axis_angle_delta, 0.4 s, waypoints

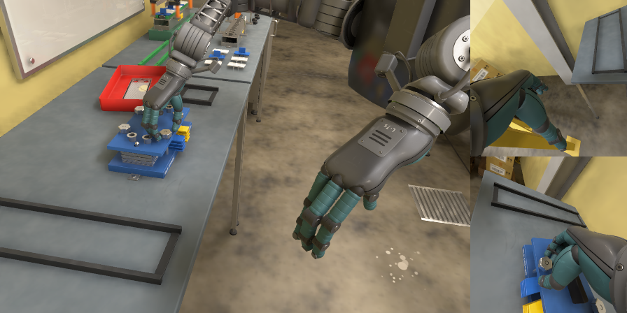R 513 -293 85, -1 1 -100, 97 22 -1, 37, tips 14 19 124, 23 74 125, 6 67 123, -10 42 61. L 495 234 228, 0 0 -100, -100 0 0, 96, tips 15 12 123, 21 -106 124, 4 -106 125, -12 -107 122. Base. Camera 792 433 533, -46 -69 -56, -85 53 5

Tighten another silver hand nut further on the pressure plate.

right position: 0.2 0.3 0.0; rotation: 0.03 0.00 1.00 22.7; gripper: 3.4; thumb: 0.0 0.7 0.0; index: 0.1 -0.5 0.0; middle: 0.1 0.5 0.3; ring: 0.0 -0.2 0.5
left position: 0.1 0.1 0.1; rotation: 0.67 -0.75 -0.03 0.1
base: 0.0 0.0 0.0
